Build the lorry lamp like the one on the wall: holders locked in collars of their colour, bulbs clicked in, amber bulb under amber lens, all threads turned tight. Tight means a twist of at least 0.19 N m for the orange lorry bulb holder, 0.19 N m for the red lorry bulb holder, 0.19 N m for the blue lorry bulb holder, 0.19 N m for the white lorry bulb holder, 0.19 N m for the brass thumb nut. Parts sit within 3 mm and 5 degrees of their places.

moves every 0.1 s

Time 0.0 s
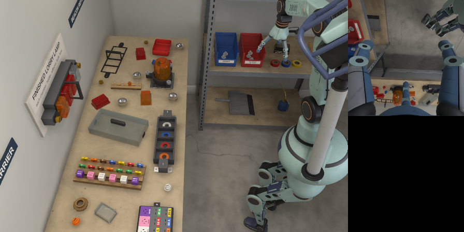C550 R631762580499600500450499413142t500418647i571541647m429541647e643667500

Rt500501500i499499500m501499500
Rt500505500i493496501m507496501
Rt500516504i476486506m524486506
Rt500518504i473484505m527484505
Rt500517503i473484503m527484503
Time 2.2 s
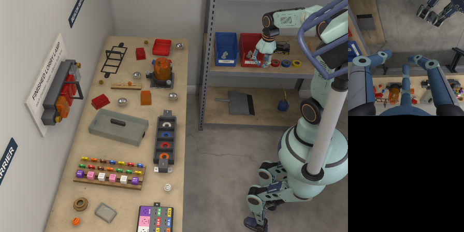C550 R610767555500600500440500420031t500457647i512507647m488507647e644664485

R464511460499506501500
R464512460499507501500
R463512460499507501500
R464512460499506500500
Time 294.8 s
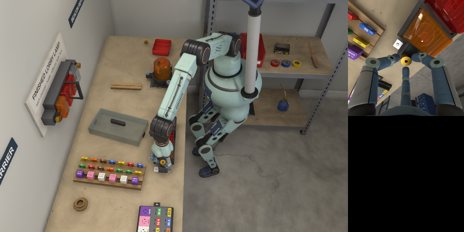C550 R489817446500600500598500517030t500477646i520512647m480511647e524715516

R500504500500444500500
R500503500500448500500
R500501500501468500500
R500500500500489500500
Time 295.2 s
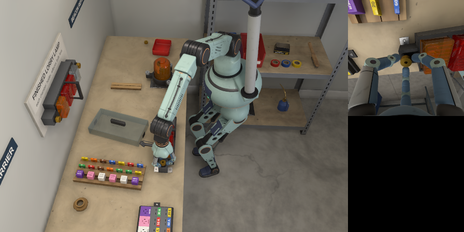C550 R489818446500600500565500576030t500477646i520512647m480511647e524716515

hold
R500500501500500500500
Rt500504500i496497500m505497500
hold
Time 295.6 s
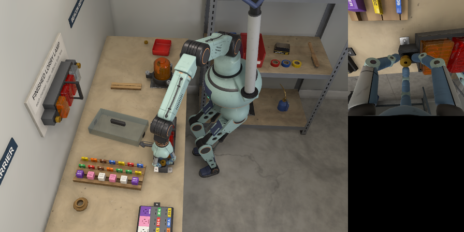C550 R489818446500600500563500578029t500477646i519511647m481511647e524716516

Rt500504500i495497500m506497499
Rt500504500i495498500m501500499
Rt500501500i498500499m503499499
Rt500506497i492496495m510494495
Rt500510495i487492492m516491492
Rt500510495i487492493m516491492
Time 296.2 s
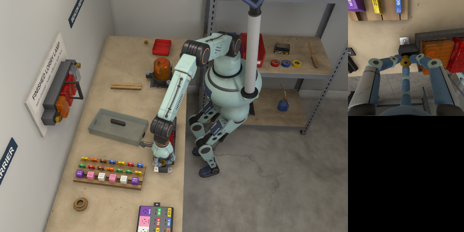C550 R489818446500600500563500578020t500482646i515508646m484509647e524716516

hold
hold
R499500500500504500500
R499500500500523500500
R500500500500544500500
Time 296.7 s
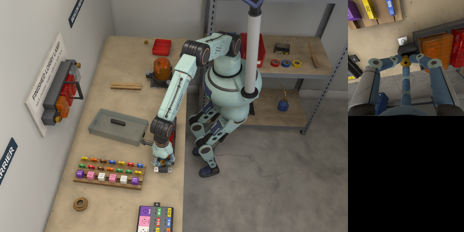C550 R489818446501600500579500561020t500482646i515508646m484510647e524716516

R500500500500554500500t500511495i485492492m516489491
R499499500500556500500t500512495i483491491m518488490
R499499500500555500500t500514493i481490489m519487488
R499500500500556501500
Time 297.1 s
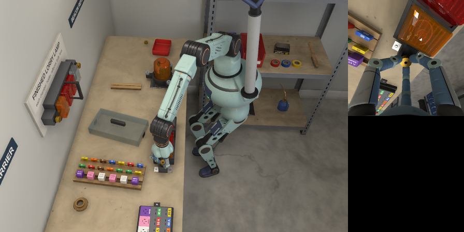C550 R489818446501600500598499482019t500482646i515508646m485509647e524716515

R499500500500556501500i481490489
R499499500499556500500t500513494
R499499500499556500500
R499499500500556500500
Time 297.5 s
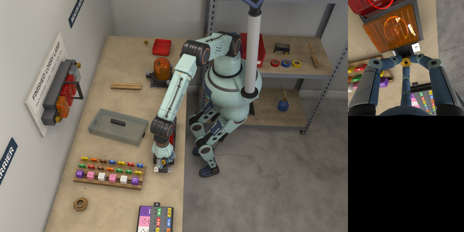C550 R489818446500600500553500415019t500482646i515508646m485509647e524716516

R499499500500556500500
R499499500500555500500
R499499500500556500500
R499499500500556500500
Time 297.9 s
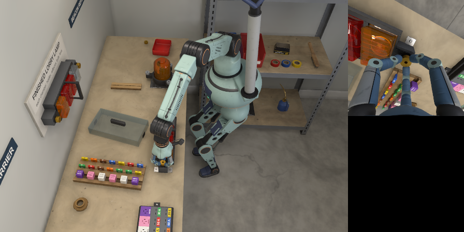C550 R489818446501600500473501404019t500482646i516508646m485509646e524717515

R499499501499556501500
R499499501499557501500
R500499501500556500500
R500499500500555500500i480492489m518487489
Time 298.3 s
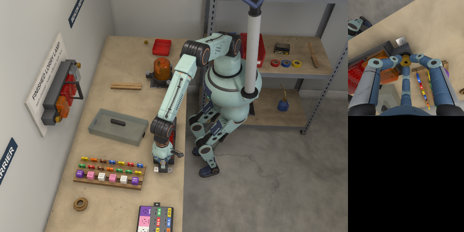C550 R489818446500600500410500456019t500482646i516508646m485509646e524716515

R500499500500555500500
R500499501499555500500
R499499501499557500500
R500499501500556500500
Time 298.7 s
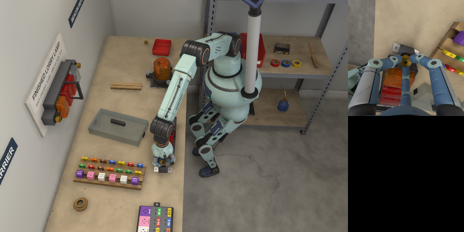C550 R489818446501600500407501536019t500482646i515508646m485508647e524716516

R500499500500556500500
R500499500500556500500
R500499500500555500500
R500499500500556501500
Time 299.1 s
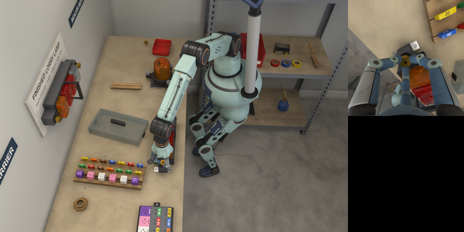C550 R489818446501600500465500594019t500482646i515509646m484508647e524717515

R500499500500556501500
R500499500499552500500
R500499500499533500500
hold
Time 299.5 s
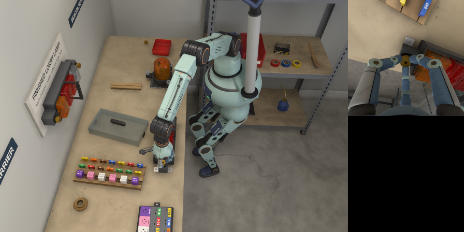C550 R489818446500600500524500597019t500482646i515509646m484508647e524716516

Rt500512495i485492492m517490491
Rt500509496i488493494m514491493
Rt500507497i491495496m511493495
Rt500502499i496498498m504497498
R500499500t500499500i501500500m499500500
Rt500497500i502501500m498501500
Rt500497499i503502499m497501499
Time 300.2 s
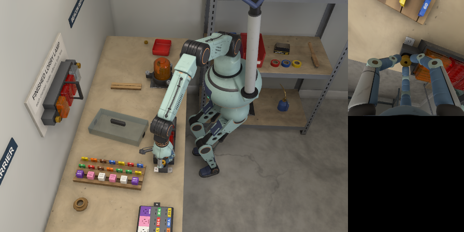C550 R489818446500600500524500597025t500479646i517510647m482510648e524716516

Rm498501499
Ri501501500
Rt500500501i502501501m499501500
Rt500499501m499501500
R500499500
R500498500500497500500m500501500
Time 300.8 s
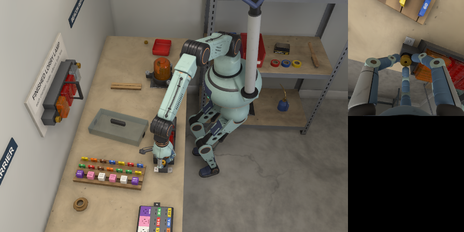C550 R489818446500600500524500597030t500477646i519512647m480511647e524716516

R500497500500477500500
R500497500501456500500
R500498500501446500500
R500500500500444500500
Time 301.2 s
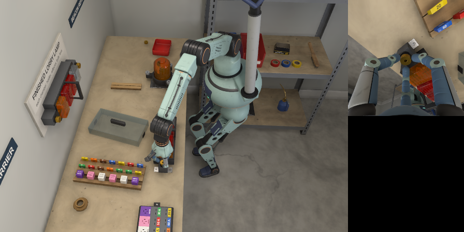C550 R489817446500600500461500592030t500477646i520512647m480512647e524716516

R500500500500445500500
R500500500500444500500
R500500500500444500500
R500500500501444500500
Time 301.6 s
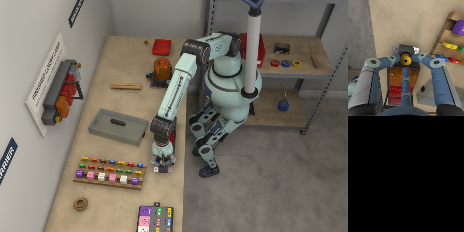C550 R489817446500600500405500532030t500477646i520512647m480512647e524715516

R500499500501444500500
R500500500500444500500
R500500500500444499500
R500500500501444500500
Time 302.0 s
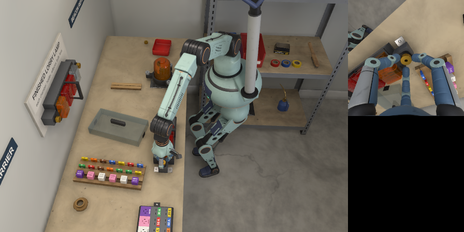C550 R489817446500600500413500452030t500477646i520512647m480512647e524715516

R499500500500444500500
R500500500500445500500
R500500500501445500500
R500500500501445500500
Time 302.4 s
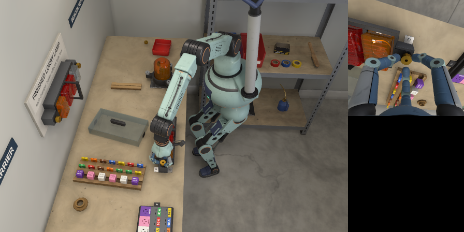C550 R489817446500600500477500403030t500477646i520512647m480512647e524715516

R500500500500444500500
R500500500500444500500
R500500500501444500500
R500500500501445500500
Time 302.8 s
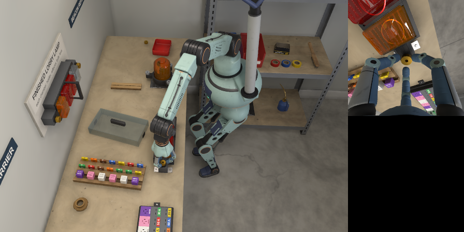C550 R489817446500600500557500418030t500477646i520512647m480512647e524715516

R500500500500445500500
R500500500500445500500
R500500500500444500500
R500500500501444500500
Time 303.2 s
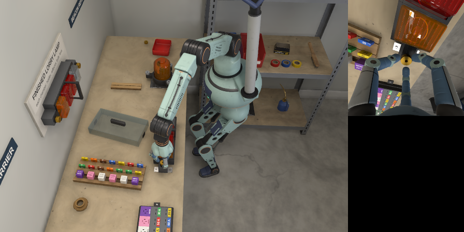C550 R489817446500600500599500486030t500477646i520512647m480512647e524715516

R500501500501445500500
R500503500500444500500
R500504500500444500500
R500503500500448500500
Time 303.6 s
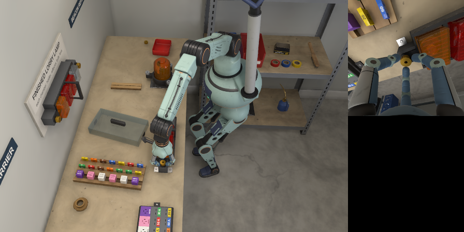C550 R489818446500600500577500564030t500477646i520512647m480512647e524716516

R500502500500467500500
R500501500500489500500
R500500500
R500500500500500500500
Rt500505500i496497500m505497500
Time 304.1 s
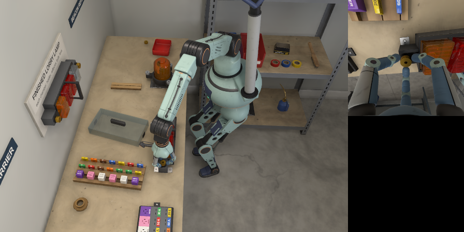C550 R489818446500600500563500578030t500477646i520512647m480512647e524716516

hold
Rt500505500i495497500m505497500
Ri495497499m500500499
Rt500503498i495497497m506497497
R500500500t500509495i489494493m513492493
Rt500511495i487492492m516491492
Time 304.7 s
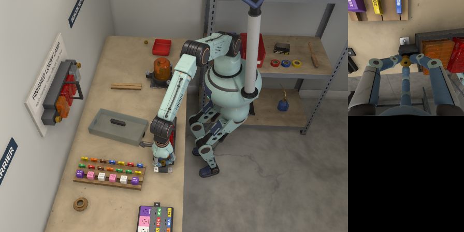C550 R489818446500600500563500577022t500481646i516509647m483510647e524716516

hold
Rm514492493
hold
R500499500500504500500
R500499500500523500500
R500499500500544500500
